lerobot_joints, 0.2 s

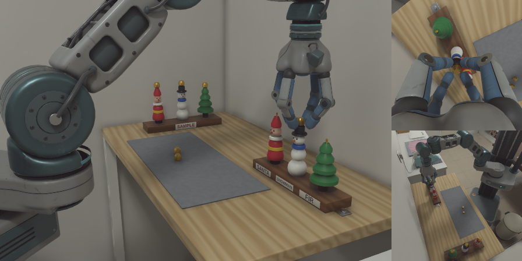R joints 77 -43 41 57 -2 82 -101, 505 -430 148, 0 0 -100, 37 93 0, 27, tips 0 -23 157, 23 0 157, 0 23 158, -23 0 157. Torso joints 509. Camera -289 -586 370, 85 43 -30, 44 -90 -2
{"j1.pos": 76.7, "j2.pos": -42.9, "j3.pos": 40.8, "j4.pos": 57.4, "j5.pos": -1.8, "j6.pos": 81.8, "j7.pos": -100.6, "grip.pos": 17, "thumb_x.pos": 0.0, "thumb_y.pos": -23.1, "thumb_z.pos": 157.2, "index_x.pos": 22.9, "index_y.pos": 0.0, "index_z.pos": 157.5, "middle_x.pos": 0.0, "middle_y.pos": 23.1, "middle_z.pos": 158.0, "ring_x.pos": -22.8, "ring_y.pos": 0.0, "ring_z.pos": 157.2, "t1.pos": 508.9}

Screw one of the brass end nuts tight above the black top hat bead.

{"j1.pos": 78.3, "j2.pos": -45.3, "j3.pos": 41.4, "j4.pos": 56.4, "j5.pos": 0.1, "j6.pos": 81.8, "j7.pos": -129.2, "grip.pos": 17, "thumb_x.pos": 0.0, "thumb_y.pos": -22.7, "thumb_z.pos": 157.2, "index_x.pos": 23.4, "index_y.pos": 0.0, "index_z.pos": 157.5, "middle_x.pos": 0.0, "middle_y.pos": 23.5, "middle_z.pos": 157.9, "ring_x.pos": -22.8, "ring_y.pos": 0.0, "ring_z.pos": 157.3, "t1.pos": 508.8}
